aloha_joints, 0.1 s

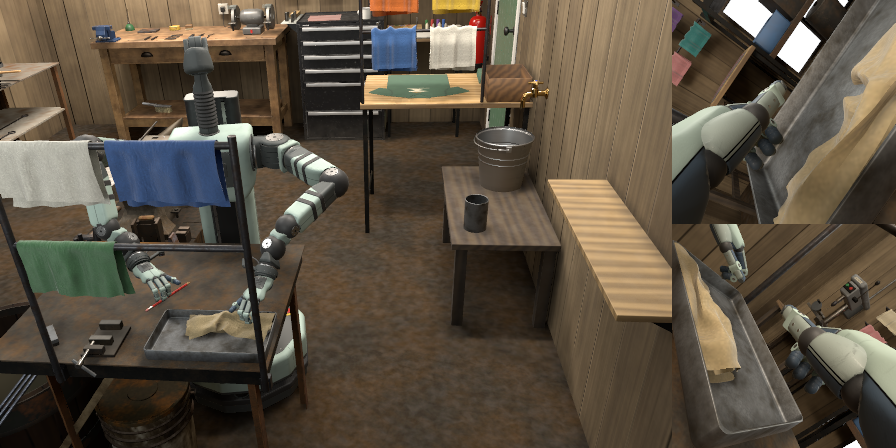R joints 124 18 5 110 -37 27 -58, 565 -108 799, 37 27 -89, 73 51 46, 0, tips 54 80 67, 19 67 88, 4 71 93, -11 66 89. L joints 85 42 81 90 26 22 -77, 637 135 763, 26 -11 -96, -89 37 -28, 0, tips 54 -81 67, 20 -67 88, 4 -70 93, -11 -66 89. Torso joints 592. Base. Camera 1912 309 1724, -88 4 -47, 7 100 -4
[1.491, 0.731, 1.409, 1.572, 0.456, 0.392, -1.348, 0.00, 0.054, -0.081, 0.067, 0.020, -0.067, 0.088, 0.004, -0.070, 0.093, -0.011, -0.066, 0.089, 2.167, 0.310, 0.086, 1.919, -0.653, 0.477, -1.011, 0.00, 0.054, 0.080, 0.067, 0.019, 0.067, 0.088, 0.004, 0.071, 0.093, -0.011, 0.066, 0.089, 0.592, 0.000, 0.000, 0.000]

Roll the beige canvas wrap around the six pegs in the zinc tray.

[1.475, 0.676, 1.405, 1.595, 0.479, 0.517, -1.260, 0.00, 0.054, -0.081, 0.067, 0.019, -0.067, 0.088, 0.004, -0.071, 0.093, -0.011, -0.066, 0.089, 2.167, 0.310, 0.086, 1.919, -0.653, 0.476, -1.011, 0.00, 0.054, 0.080, 0.066, 0.019, 0.067, 0.088, 0.004, 0.071, 0.093, -0.011, 0.066, 0.088, 0.592, 0.000, 0.000, 0.000]
